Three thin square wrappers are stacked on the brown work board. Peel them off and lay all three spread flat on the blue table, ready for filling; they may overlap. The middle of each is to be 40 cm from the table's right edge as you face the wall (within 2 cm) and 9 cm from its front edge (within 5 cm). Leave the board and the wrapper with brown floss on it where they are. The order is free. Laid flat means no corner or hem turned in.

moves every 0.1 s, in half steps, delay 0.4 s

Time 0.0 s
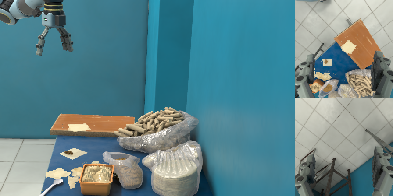C517 R351598511500600500565500576104e290545563 L421587675500600499564501576104e369558729

hold
R500504500 L500504500
R499518501e500518500 L500518500e500518500
R499534501e500538500 L499534501e501534501
R499548501e500548500 L499546501e499544501
R500550500e500544500 L500550500e497544500
R500544500e500542500 L499544499e500542500
R500540500e500544500 L497540500e501540501
R500538500e500544500 L500538500e501540501
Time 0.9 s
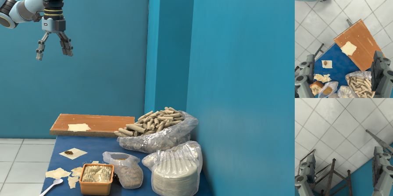C517 R351605511500600500565499576104e290552563 L421594675499600499564501576104e369564729

R500536500e500544500 L500536500e503538503
R500524500e501544499 L500526500e508534503
hold
hold
hold
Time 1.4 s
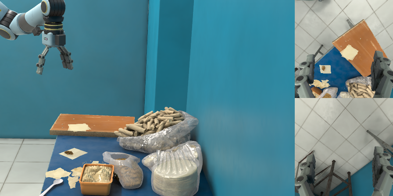C517 R351616511500600500565499576104e290564563 L421606675499600499564501576104e369576729

hold
hold
L506508497501500493460
L514520494503500483460
L524532487503500475460
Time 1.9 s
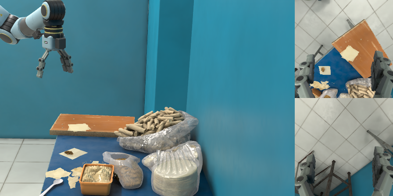C517 R351617511501600500565499576104e291567563 L421607675500600499564501576104e369578730

L531540483506498469460
L534544480509498466460
L537544478510496468462
L540548478513496468500
L541550479517496469500
